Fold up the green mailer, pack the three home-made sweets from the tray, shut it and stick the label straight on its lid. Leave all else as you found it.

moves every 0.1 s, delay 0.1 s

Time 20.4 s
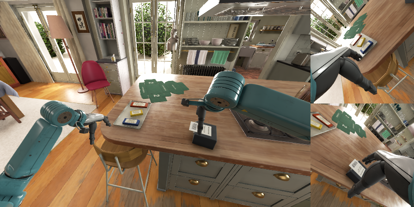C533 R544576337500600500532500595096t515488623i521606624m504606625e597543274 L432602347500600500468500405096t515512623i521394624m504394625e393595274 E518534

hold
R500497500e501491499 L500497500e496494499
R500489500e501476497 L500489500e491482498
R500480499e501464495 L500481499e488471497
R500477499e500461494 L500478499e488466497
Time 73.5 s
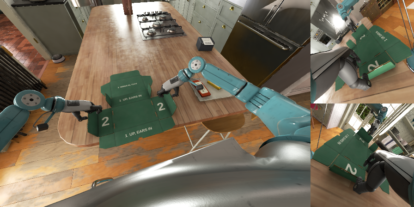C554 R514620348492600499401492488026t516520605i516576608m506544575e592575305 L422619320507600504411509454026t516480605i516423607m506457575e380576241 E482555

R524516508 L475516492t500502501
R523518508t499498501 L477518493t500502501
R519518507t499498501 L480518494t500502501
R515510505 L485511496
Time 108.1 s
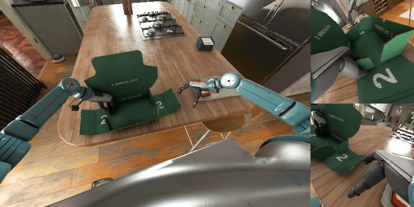C554 R542624347459588475449500586096t515488623i521606624m504606626e614573280 L435632336507599485409500458000t513460624i520448625m504446624e398574268 E482555

hold
hold
hold
R499501502
hold
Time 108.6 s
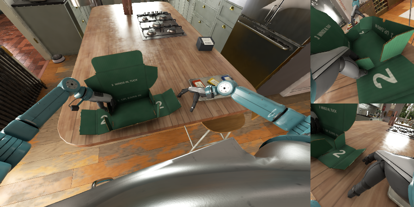C554 R542630347457587475455503589096t515488623i521606624m504606626e613576279 L435632336507599485409500458000t513460624i520448625m504446624e398574268 E482555

hold
R488502498t500502501i500498501m500498500
R478504495
R472505493
R473506493500501500500t501500500i501500500m500501500
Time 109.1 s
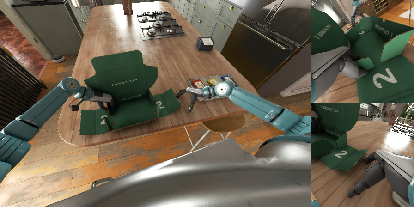C554 R537631346457587475454503589096t515489623i521605624m504605626e611578279 L435632336507599485409500458000t513460624i520448625m504446624e398574268 E482555

R475505493t500498500i501502500
R479505494
R485504495499499499500m500501500
R493504498m500501500
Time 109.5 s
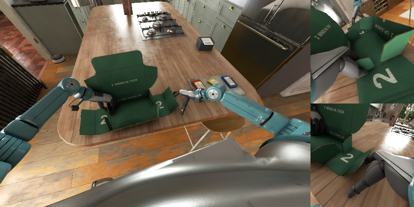C554 R527631343456587477456502590096t515487623i521605624m504606625e607583279 L435632336507599485409500458000t513460624i520448625m504446624e398574268 E482555

hold
hold
R494504496499502499500i500502499
R489502492500506500500
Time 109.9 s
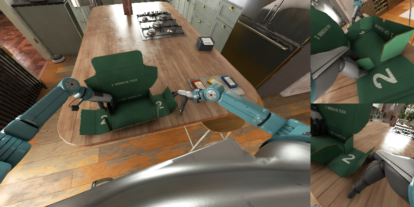C554 R526632343456587477456502590096t515487623i521605625m504606625e606583279 L435632336507599485409500458000t513460624i520448625m504446624e398574268 E482555

R487495488504508500500
R487486486509509499500i501503499
R484481481512511499500i503504499
R480480478514512499500
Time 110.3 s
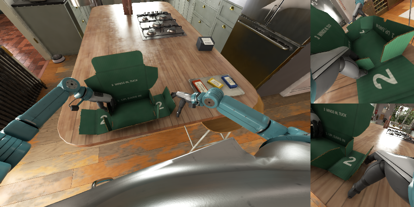C554 R522628338455589491468493594096t515488623i519605624m504607625e604589269 L435632336507599485409500458000t513461624i520448625m504446624e398574268 E482555

R476482476514513500500
R474485476513514500500i504500500
R474490479511516499500i504499501
R475494484508518498500i503498501
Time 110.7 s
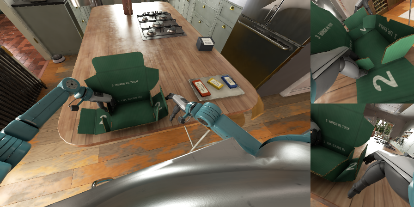C554 R513621329456588517488475596096t515487623i521609623m504607625e588602248 L435632336507599485409500458000t514461624i520448625m504446623e398574268 E482555

R476497490505518497500i502497501e441517464
R476498497503517497500e451511484
R479498508500512498500i501497501e469509510
R483498516e486507528
